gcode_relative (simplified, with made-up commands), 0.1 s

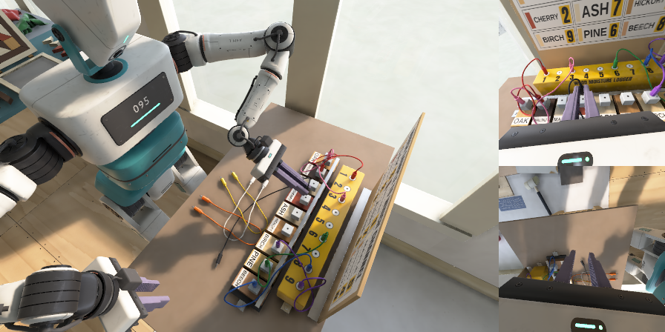R 400 -297 170, 7 25 -97, -96 26 0, 33. L 550 157 102, 86 7 -51, 8 -100 0, 11. Base. Camera 655 -271 788, -35 49 -80, 84 53 -4

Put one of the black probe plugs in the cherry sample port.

T2 G91 G1 X-0.1 Y1.0 Z-4.9 A0.0 B0.5 C0.0 S0.0
